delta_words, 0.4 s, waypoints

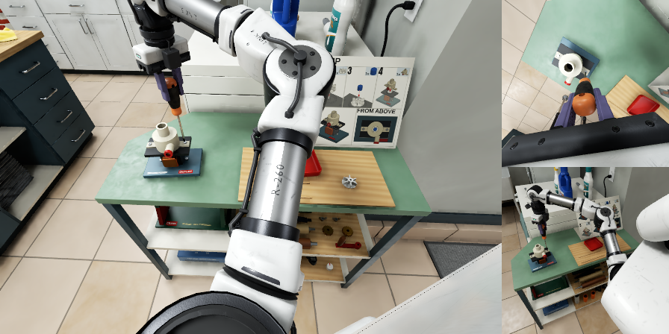R -200 319 543, -2 100 -2, 68 2 73, 31. Base. Head -24 48. Camera 590, 0 74 67, 100 0 0

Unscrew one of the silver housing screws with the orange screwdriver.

R left 5 away 1 tipnear 1 cw 57 tipright 1 close 9 B500500500
